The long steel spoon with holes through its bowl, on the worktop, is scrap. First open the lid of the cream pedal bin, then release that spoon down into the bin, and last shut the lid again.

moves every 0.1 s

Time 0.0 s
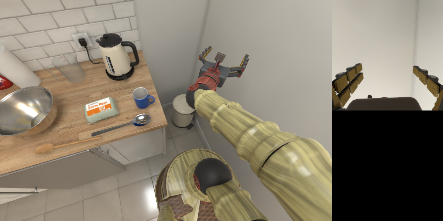C560 R568595371553507584415504553132e555542225

R501499499500500500460
R501505506497500504460
R500516517491500509460
R499524525488500512500
R499527527487500513460
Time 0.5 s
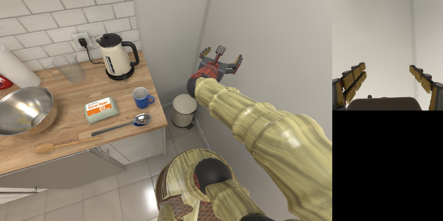C560 R568603379552524582415499553115e552538232

R499529526487500514460
R499530525487499514460
R499532525488499515465
R499534525489499515500
R499537525489498515500
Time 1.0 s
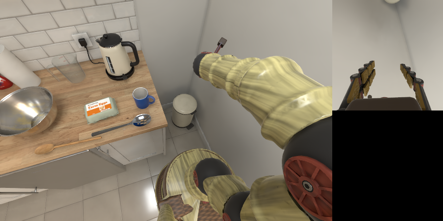C560 R567620393540555574416489554069e547532251

R499539524490498516500
R499542523492498516500
R500545522493498516500
R500547519494498516500
R500545516495498515500
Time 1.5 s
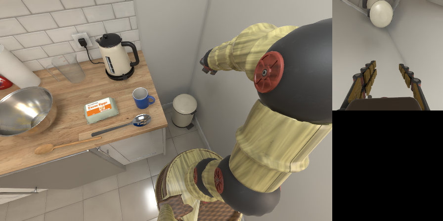C560 R566645405518573565420472554066e547529277

R500545514497498514500
R500548512498498513500
R499550510499498512500
R499551509500499512500e515524547
R498551506501500511500e515527546
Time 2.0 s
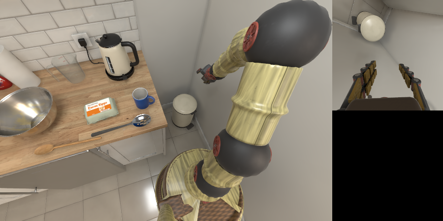C560 R566672412498577563428455553066e554536303

R497553504502501510500
R497552503502501509500
R497553500502501508500
R497553498503502507500
R497553497504503506500
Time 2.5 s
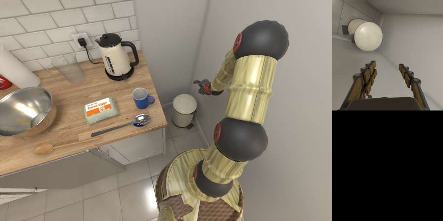C560 R564701414488573567437442552066e562554324

R497553496504503505500
R498553494504504504500
R499553493504504504500
R500553492504505504500
R501553491505505504500
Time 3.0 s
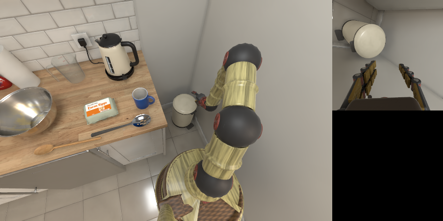C560 R565730413488567573447433552066e567579341

R502553490505505503500
R503552489505505503500e510560524
R504552488505505503500
R505552487506506503500
R506551486506506503500
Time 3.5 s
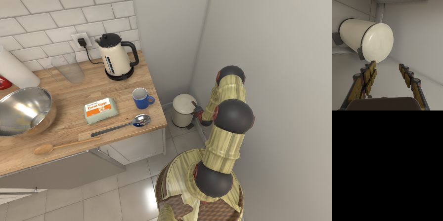C560 R568758408491558581456425549066e573611351

R507550485506506503500
R508549484507506502500
R508550481507507502500
R508549481507507503500
R506541483506506503500
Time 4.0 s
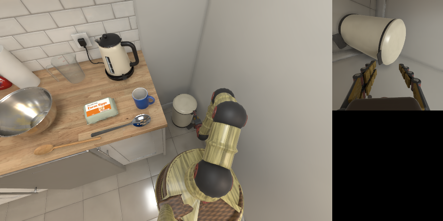C560 R573785401499547588466417544066e578647350

R502521489
R500504496501501500500
hold
hold
hold
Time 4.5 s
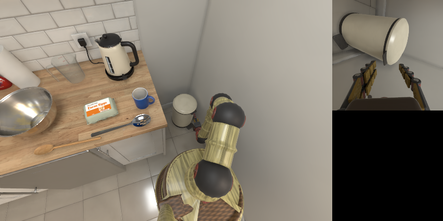C560 R574789399500545589467416543066e578655349

hold
R499497499
hold
hold
R499498500
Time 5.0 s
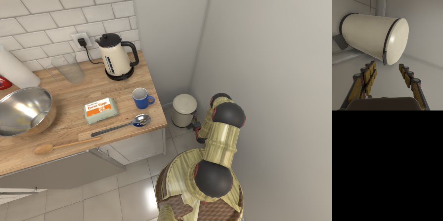C560 R574788399500546589467416543066e578655349

hold
R500498501
R499504512
R497510526
R496514533
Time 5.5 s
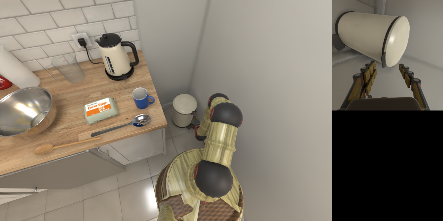C560 R573792407500545589467416543066e575657350

R497513531
R498510526
R499508521
R499507517
R499505514
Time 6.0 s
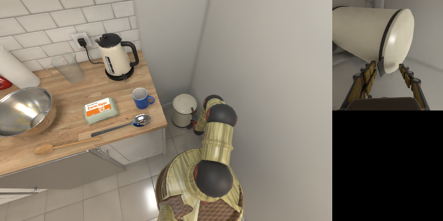C560 R572798420500545589467416543066e571663352

R499495508
R500484502499499500500
R499473503498499500500
R496467506498498500500
R492460511498497500500
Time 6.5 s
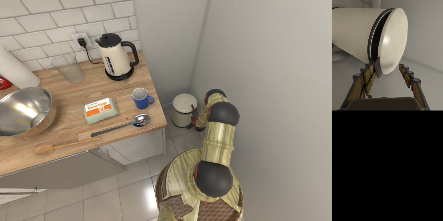C560 R571787422498548588466417545067e571653354

R489454516497497500500
R488450519497496499500
R487449520497496499500
R485451521497496500500
R483452523497496500500
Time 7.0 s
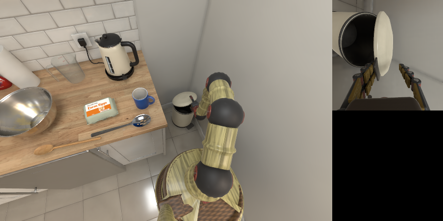C560 R565762432494554584463421548067e566626356

R481455526497497500500
R479458528497497500500
R477461531497496500500
R475464533496496501500
R473468535496497501500
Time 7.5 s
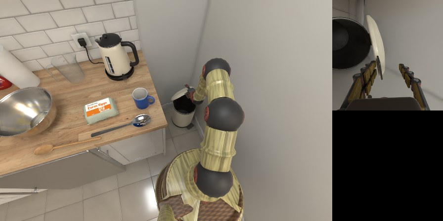C560 R553743448489560579460424552067e558606356

R472472536497497500500
R471478536497497500500
R471481536496497500500
R474486532496498500500
R477489527498498500500
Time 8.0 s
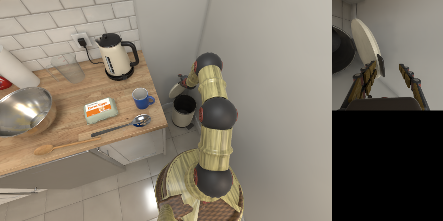C560 R539734466485566574458428555067e549601358

R482493521499498500500
R486495517499498500500
R492497509
hold
hold
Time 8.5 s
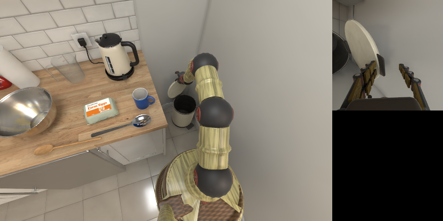C560 R534733472484567573457429555066e546603360

hold
hold
hold
hold
hold
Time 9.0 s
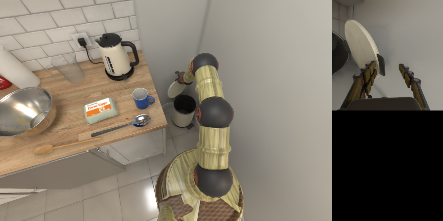C560 R534733473484567573457429555067e546603360

hold
R502488489498506505500
R503479479496512510500
R502471475496515512500
R499472475495515512500
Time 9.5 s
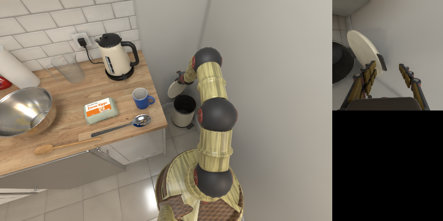C560 R535724464487568572477427564066e545594356

R495471477495515512500
R493471477495514512500
R491469476496514512500
R491468476496515512500
R489468476495515512500
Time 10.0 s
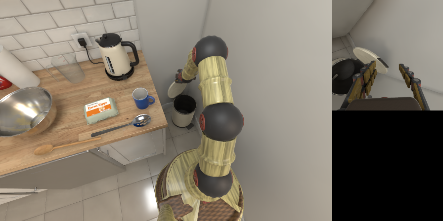C560 R531709452490571570512431571066e542577346

R488467477495514512500
R487467476495514512500
R486467476495514513500
R486467475495514513500
R487467475495514512500
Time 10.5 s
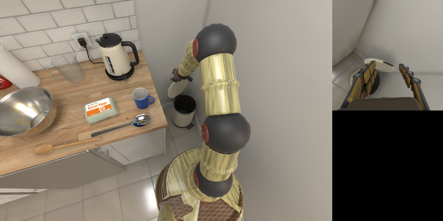C560 R524693439491574567546444569066e538560333

R486467474494514512500
R486467474494514512500
R486466474494514512500
R485467473493514513500
R485468473493513513500
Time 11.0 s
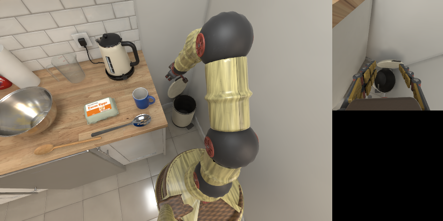C560 R517676426490579561573464558066e536546317

R486468473493513513500
R487468472492513513500
R487468471492513512500
R487469471492512512500
R488470470491512513500
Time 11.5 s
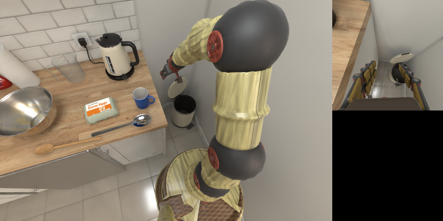C560 R510660411485583554590490542066e537535300

R488470470491512514500
R488470470491512513500
R488472469490511513500
R488472469490511513500
R489472469489511513500
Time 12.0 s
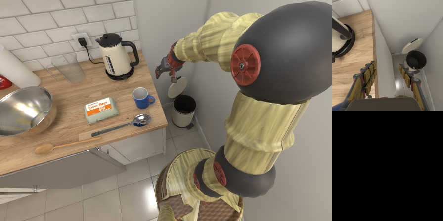C560 R503646395475586544596518520066e540529283

R489473469489511512500
R489474468488511512500
R489475467488511512500
R490475468488510512500
R490477468488510512500
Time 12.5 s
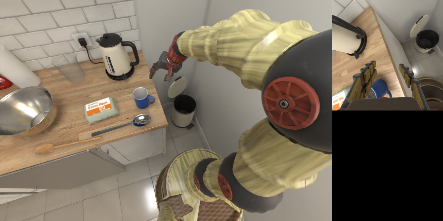C560 R497634378464587533592540495066e544526268

R490478468487510511500
R489479468486510511500
R489481468486510510500
R489483468486510510500
R488485468486510510500
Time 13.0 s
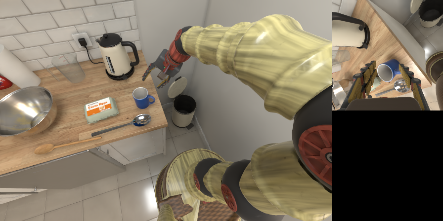C560 R491625362452586521579552467066e547525257

R487488469485510509500
R486493470485510509500
R485497471485510509500
R485500471484510508500
R485502472484510507500
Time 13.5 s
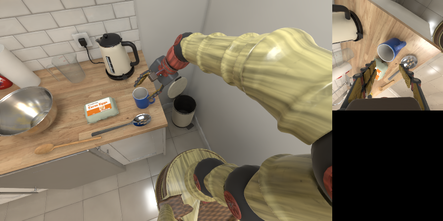C560 R482624346442581508562550439066e549525251

R484505472484509507500
R484507473484509507500
R485509474484510506500
R485511475484510506500
R485513476485510505500
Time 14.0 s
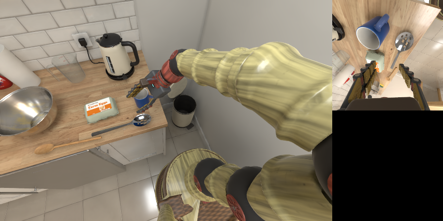C560 R473629333434575497543535417066e549526251

R487516477484511505500
R488518478484511504500
R489518482486510504500
R494511488491506503500
hold
